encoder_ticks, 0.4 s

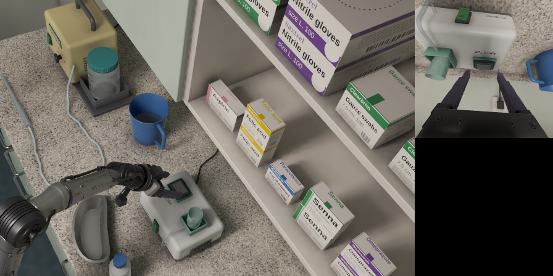R joints -18 -6 26 103 -32 21 44, 470 100 154, 65 0 -76, 0 100 0, 64. Camera 49 -465 1365, 40 44 -81, 84 -53 13
1849,1976,2344,3218,1683,2288,2547,64

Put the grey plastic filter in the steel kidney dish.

1855,2003,2371,3190,1645,2266,2587,64
